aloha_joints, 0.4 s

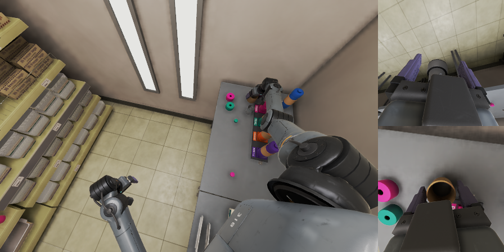R joints 15 36 64 35 -15 -58 -13, 301 -819 856, 21 -20 -96, -68 -73 0, 77. L joints 2 1 -13 101 5 -102 8, 432 167 930, 0 0 -100, 0 -100 0, 94. Torso joints 587. Base. Head -46 65. Camera 202 -43 1698, 29 -30 -91, -72 -70 0
[0.030, 0.011, -0.228, 1.759, 0.083, -1.786, 0.147, 1.00, 0.270, 0.633, 1.123, 0.608, -0.257, -1.008, -0.229, 0.82, 0.587, 0.000, 0.000, 0.000, -0.800, 1.138]

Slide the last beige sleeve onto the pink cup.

[0.030, 0.011, -0.228, 1.759, 0.083, -1.786, 0.147, 1.00, 0.270, 0.632, 1.123, 0.609, -0.257, -1.009, -0.229, 0.62, 0.587, 0.000, 0.000, 0.000, -0.798, 1.137]
